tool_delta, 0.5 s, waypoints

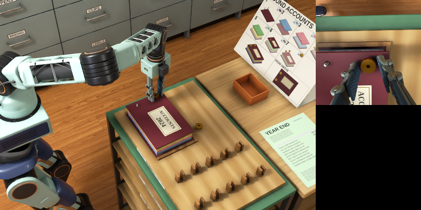R -10 1181 1146, -1 100 -1, 72 1 69, 36. Base. Camera 1285, 0 74 68, 100 0 0

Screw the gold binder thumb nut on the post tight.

R500500500500501375500 B500500500
